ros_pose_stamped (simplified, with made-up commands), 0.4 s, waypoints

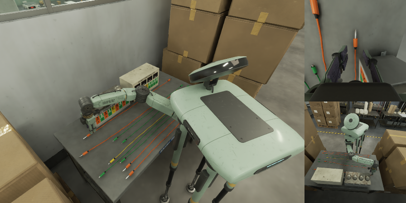R 465 622 70, 11 11 -99, 88 46 15, 44. Base. Camera -331 499 952, 69 -28 -67, -36 -93 3
pose: {position: {x: 0.4647, y: 0.6224, z: 0.0697}, orientation: {x: 0.516, y: 0.853, z: 0.076, w: 0.019}}
gripper: {position: 0.0440}
base: {forward: 0.0000, left: 0.0000, turn_left: 0.000}

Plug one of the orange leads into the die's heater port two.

pose: {position: {x: 0.4662, y: 0.6269, z: 0.0467}, orientation: {x: 0.516, y: 0.853, z: 0.076, w: 0.019}}
gripper: {position: 0.0260}
base: {forward: -0.0001, left: -0.0001, turn_left: 0.000}
